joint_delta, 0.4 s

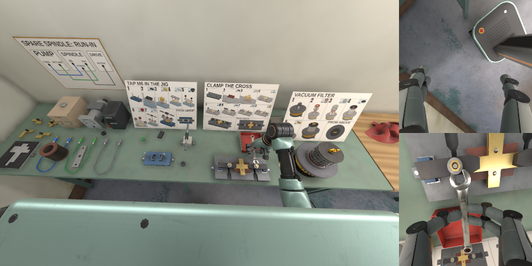R joints 2 15 106 21 -103 -80, 436 -285 936, 6 9 -99, 7 99 9, 8, tips 0 -14 130, 12 11 131, -12 10 131. L joints -58 32 123 18 -62 69, 108 330 832, 0 0 -100, -64 -77 0, 126, tips 0 75 145, 12 -74 147, -12 -74 147. Torso joints 861. Base. Camera 121 3 1609, 54 2 -84, 3 -100 0

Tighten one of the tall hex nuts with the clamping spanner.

R495497492493511497492t500510494i500491495m500491494 B500500500
